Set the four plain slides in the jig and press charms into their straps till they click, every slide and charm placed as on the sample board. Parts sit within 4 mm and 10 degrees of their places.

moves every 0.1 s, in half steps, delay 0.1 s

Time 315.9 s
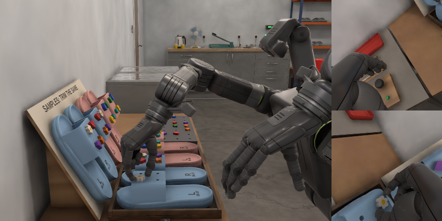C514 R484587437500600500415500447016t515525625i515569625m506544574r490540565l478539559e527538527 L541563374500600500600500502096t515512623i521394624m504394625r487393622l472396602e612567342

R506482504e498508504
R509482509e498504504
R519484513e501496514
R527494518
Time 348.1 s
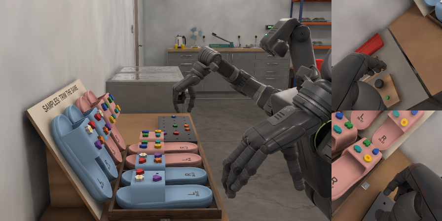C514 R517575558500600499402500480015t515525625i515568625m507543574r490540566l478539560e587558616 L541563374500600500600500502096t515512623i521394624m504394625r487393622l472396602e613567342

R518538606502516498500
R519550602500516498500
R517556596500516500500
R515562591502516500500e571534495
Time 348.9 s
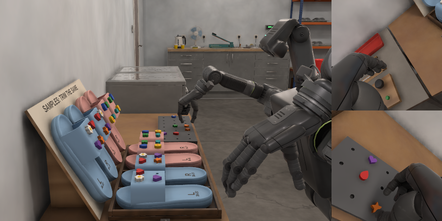C514 R523598596500600499400500502015t515525625i515568625m507543574r490540566l478539560e618573616 L541563374500600500600500502096t515512623i521394624m504394625r487393622l472396602e612568342

R502540506e514504497
R500524500
hold
hold
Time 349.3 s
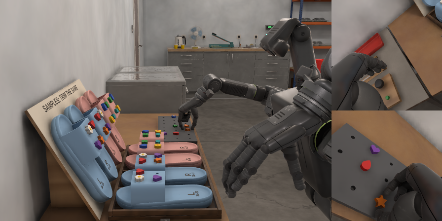C514 R523605597500600500400500503016t515525625i515568625m507543574r490540566l478539560e622575615 L541563374500600500600500502096t515512623i521394624m504394625r487393622l472396602e613567342

hold
Rt500506500i500494500
Ri501489500
Rt500507500i500494500
Rt500508499i500494500
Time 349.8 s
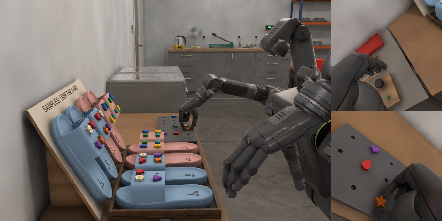C514 R524605597500600500400500503009t515528625i515562626m507543574r490540566l478539560e622575615 L541563374500600500600500502096t515512623i521394624m504394625r487393622l472396602e613567342

Rt500503499i500497499
Rt501507498i501493498m500500499r500500499l500500499
Rt501508497i501491497m500500497r500500497l501500497
hold
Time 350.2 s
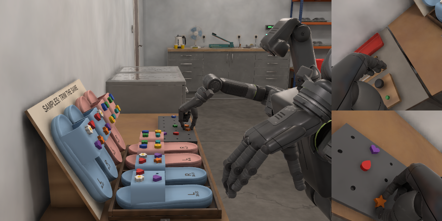C514 R523605597500600500400500503007t515530625i515560626m507543574r490540566l478539559e622575615 L541563374500600500600500502096t515512623i521394624m504394625r487393622l472396602e613567342

Rt501509498m500500497r500500497l501501497
Rt501508498i501492498m500500497r500500497l501500497
hold
Rm500500497r500500497l500500498
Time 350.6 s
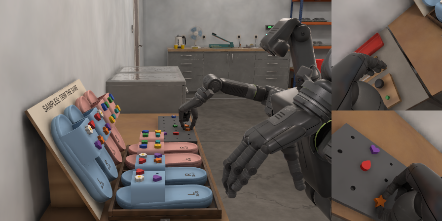C514 R523605597499600500400499503006t515531624i516560626m507543570r490540562l479539556e622575615 L541563374500600500600500502096t515512623i521394624m504394625r487393622l472396602e613567342

hold
R502494498m500500497r500501498l500501498
R502484498t500507499i501493498
R498468494t500506499i501494498m500501498r499501499l500501499
R497454486t500505499m500501500r499501500l500501501
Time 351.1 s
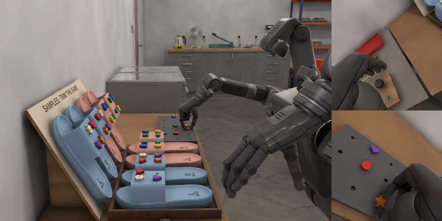C514 R524604597500600500400500503006t515531624i515560626m507544566r491541559l479540553e622575615 L541563374500600500600500502096t515512623i521394624m504394625r487393622l472396602e613567342

R493452461500502500500m500500501
R485462427500504498500r500500501
R481470404500506498500i501495499m500500501
R480472396
